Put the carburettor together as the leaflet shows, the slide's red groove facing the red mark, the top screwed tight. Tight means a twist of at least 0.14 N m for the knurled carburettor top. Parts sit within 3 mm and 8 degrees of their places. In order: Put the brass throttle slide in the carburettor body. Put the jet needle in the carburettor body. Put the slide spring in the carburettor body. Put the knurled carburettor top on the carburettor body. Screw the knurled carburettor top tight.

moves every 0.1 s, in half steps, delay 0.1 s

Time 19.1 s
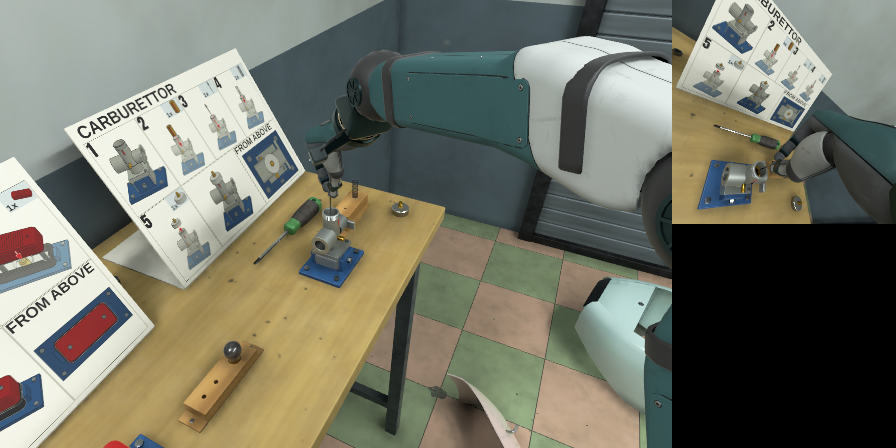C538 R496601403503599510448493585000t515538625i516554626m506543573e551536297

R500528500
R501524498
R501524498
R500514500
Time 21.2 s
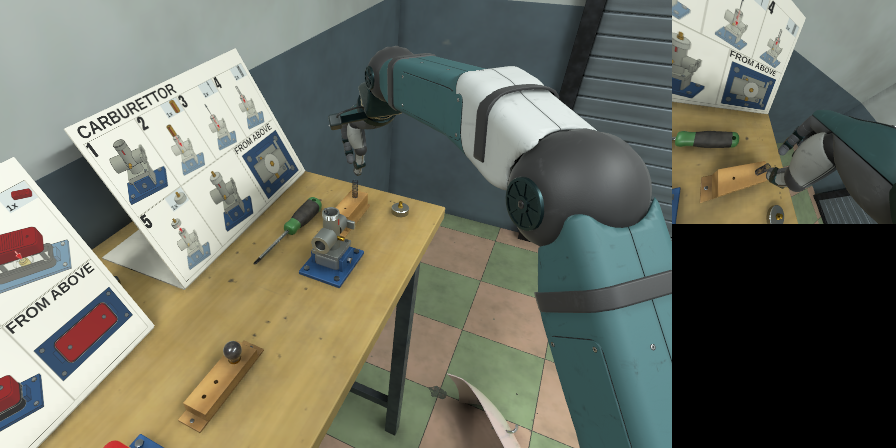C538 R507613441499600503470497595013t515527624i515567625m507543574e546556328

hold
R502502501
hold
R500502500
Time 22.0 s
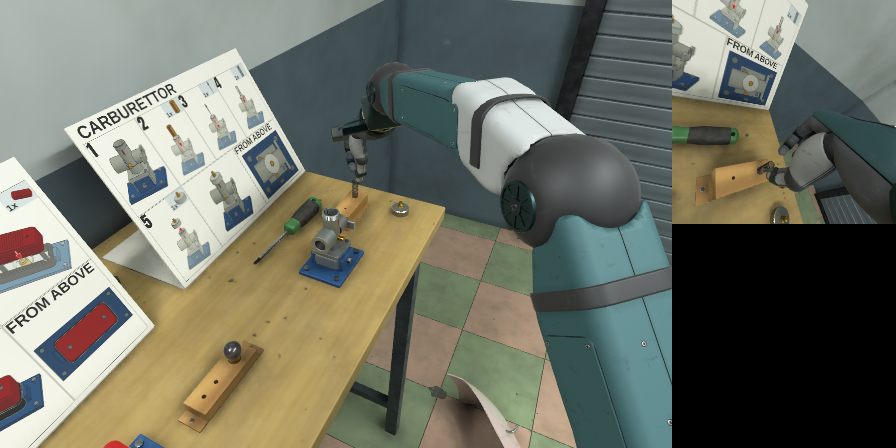C538 R507617442499600504471496596013t515527624i515567625m507543574e546556329

R500518500
hold
hold
hold
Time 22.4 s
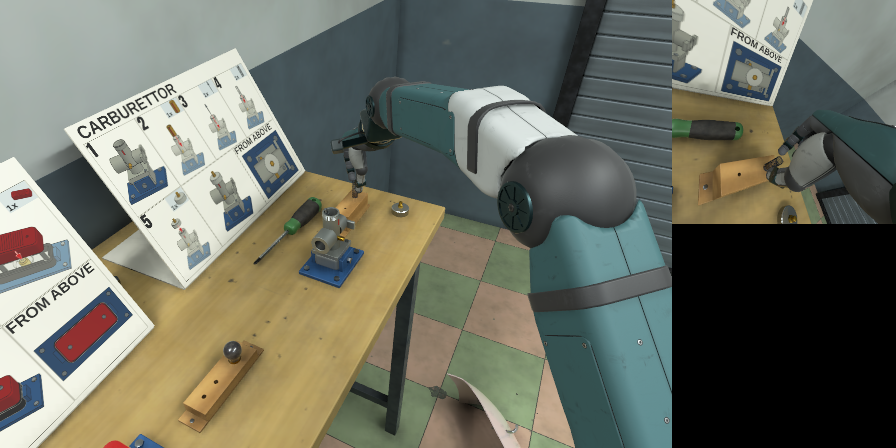C538 R507622442499600504471496596013t515527624i515567625m507543574e545557330

Rt500504500i500495500
hold
Rt500504500i500494500
Rt500504500i501494500
Rt500504500i501494500
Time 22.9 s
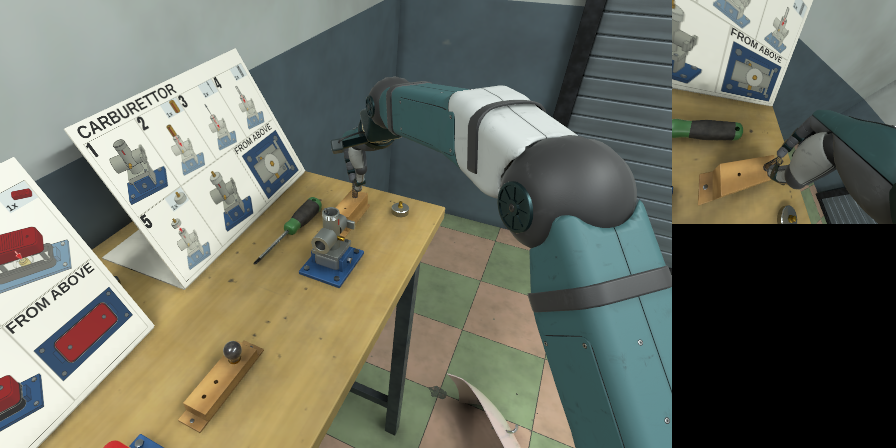C538 R507622442499600504471496596005t515532624i515560626m507543574e545557330

Rt500504500i501494500
Rt500502500
Rt500503499i500496498m500500499
Rm500500497
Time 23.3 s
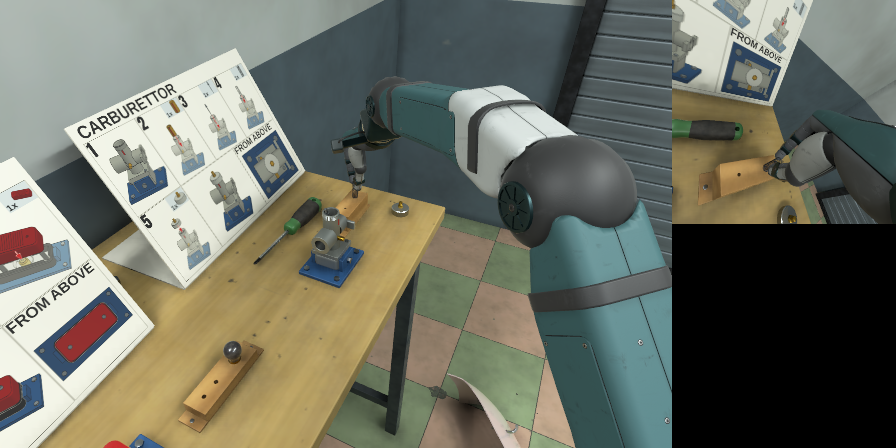C538 R507622442499600504471496596002t515533625i516557626m507543574e545557330

hold
Ri500498499m500500497
hold
hold
R502484501
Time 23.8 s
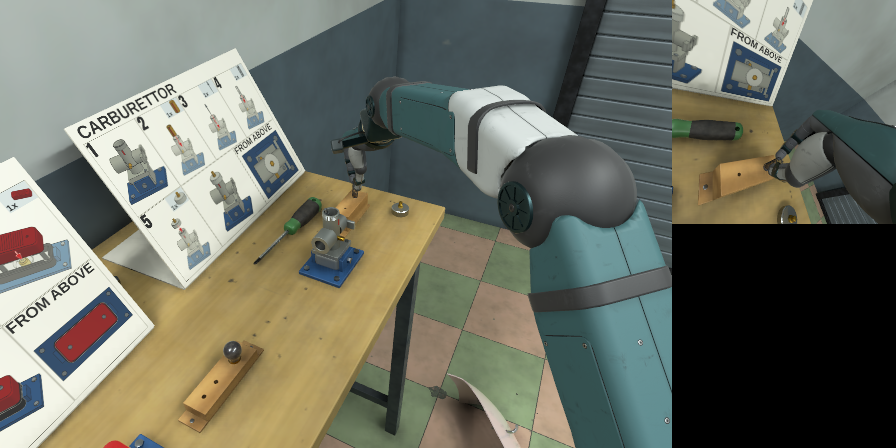C538 R507622442499600504471496596002t515533624i516557625m507543570e545557330

R501464498
R498440489500498500500
R493426474
R483426444500494500500
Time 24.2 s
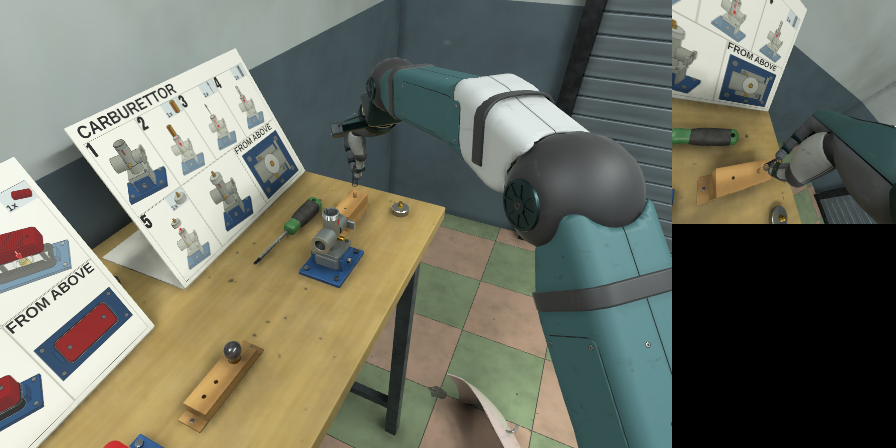C538 R507612440499600504470496595002t515534624i516557625m507543570e546555328

R474436417500492500500
R469454400500490500500
R468472394498488499500
R469490400498488499500
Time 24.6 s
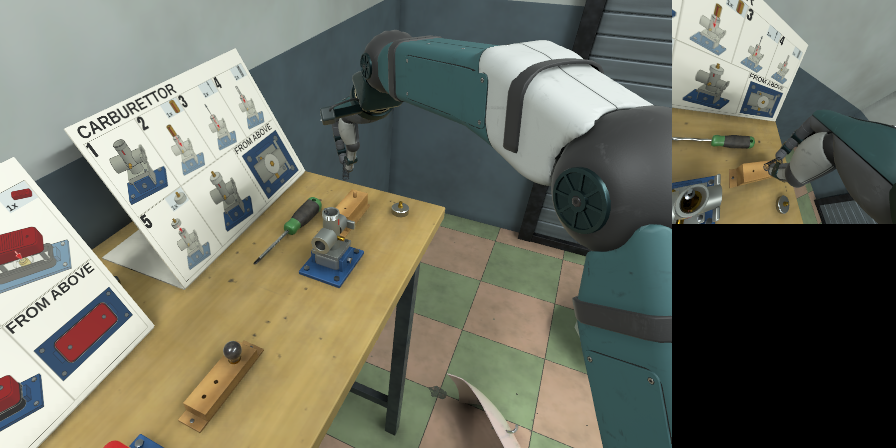C538 R502601422498600505464495593002t515534624i516557625m507543570e547544314

R471502408498490499500
R477508431497492501500
R482506453498494499500
R489506476
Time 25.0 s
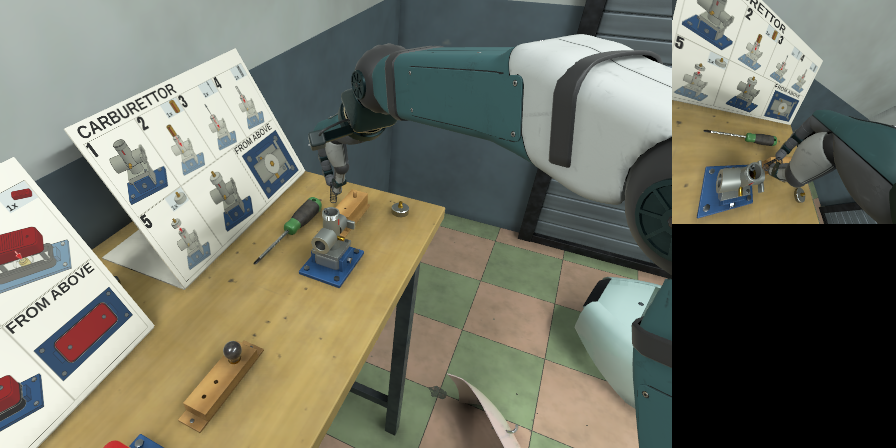C538 R497601405498600504458495591002t515534624i516557625m507543570e550537300

hold
R498500499
hold
hold
R496496502495498497500
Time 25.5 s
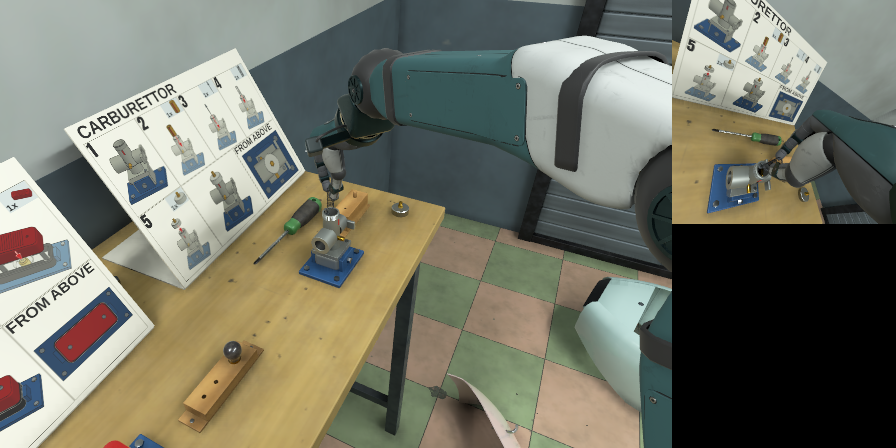C538 R496601403498600504457496590002t515534624i516557625m507543570e550536298

R492496505492498495500
R489498502493498496500
R489500498497498498500
R492500497500498500500
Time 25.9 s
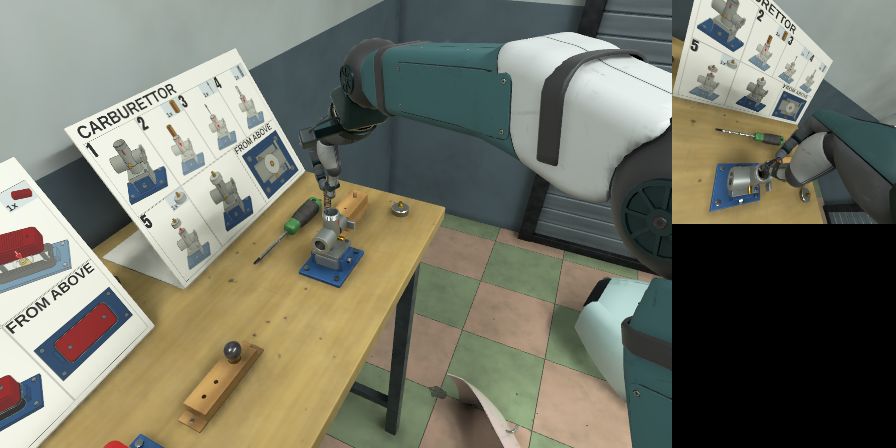C538 R494600404501600499455501589002t515534624i516557625m507543570e549537301

R497504501
R500508500
R501510498
R501508498
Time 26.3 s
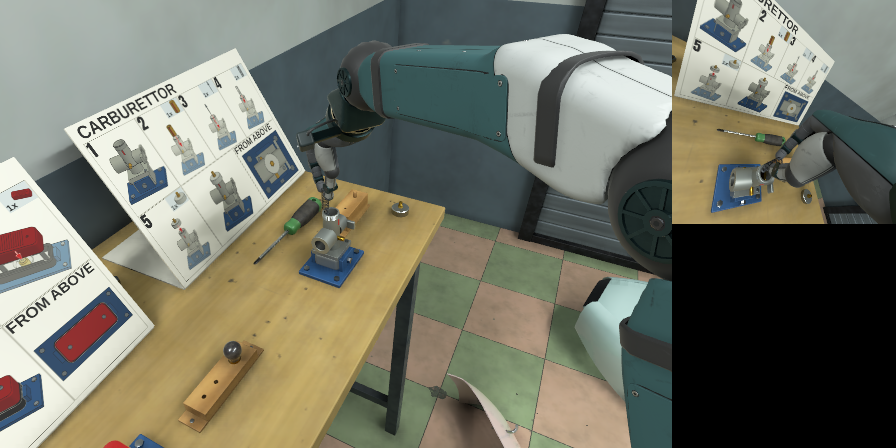C538 R494602403501600499455501589002t515534624i516557625m507543570e548538301

R502506501
R505502503
R508500503500502500500
R509500501
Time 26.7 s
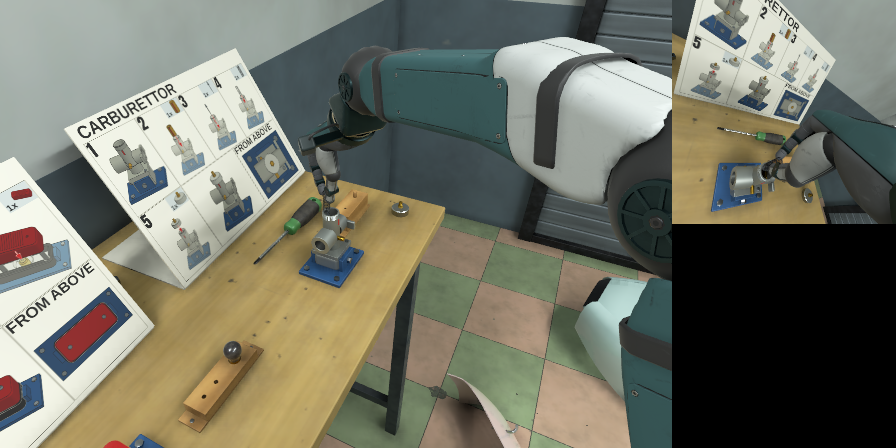C538 R495603404501600499455501589002t515534624i516557625m507543570e549537301

R509500501
R508500503500502500500
R508500503
R508500503
